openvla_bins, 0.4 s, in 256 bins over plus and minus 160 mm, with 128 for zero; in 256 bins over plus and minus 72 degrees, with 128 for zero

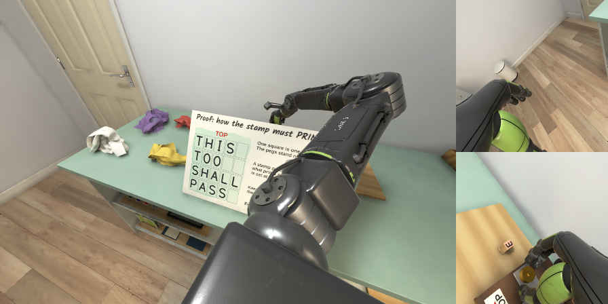R 244 -121 809, -1 76 64, -5 -64 76, 33, tips 15 23 124, 24 70 126, 6 71 125, -10 40 66, -22 39 59. L -571 228 103, 0 76 65, 87 32 -38, 96, tips 15 12 123, 21 -106 124, 4 -106 125, -13 -107 122, -28 -104 102. Base. Head -60 40. Camera 486, 0 -76 -65

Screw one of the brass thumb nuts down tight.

127 127 128 128 132 131 53 128 133 128 128 121 128 128 122 128 128 128 128 128 128 128 128 128 128 128 128 128 255 128 128 128 128 128 128 128 128 128 128 128 128 128 128 128 128 128 128 128 128
